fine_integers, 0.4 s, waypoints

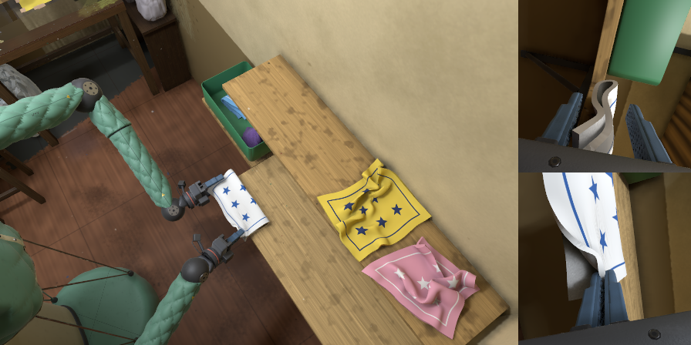R 728 -190 804, 93 22 -31, 30 8 95, 3. L 781 33 779, 100 0 -1, 1 0 100, 51. Base. Camera 595 -554 2079, 23 37 -90, 84 -55 -2
72818,-18997,80419,12900,16343,11792,295,78057,3282,77921,12138,12160,12104,5107,0,0,0

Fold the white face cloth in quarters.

72883,-18945,80493,13012,16311,11796,123,77998,3249,78456,12162,12139,12064,3237,-9,8,3
